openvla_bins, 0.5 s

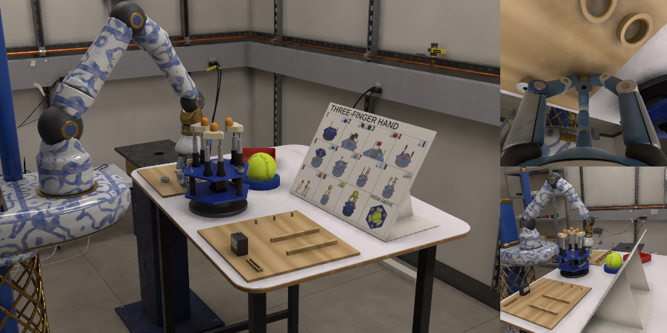R -192 48 1872, -7 98 19, 44 20 -88, 23, tips 0 -19 146, 17 9 146, -17 10 146. Base. Camera 650, -1 -95 -31

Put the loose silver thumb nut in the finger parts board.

128 128 128 128 128 128 47 128 119 132 136 134 132 119 134 132 128 128 128
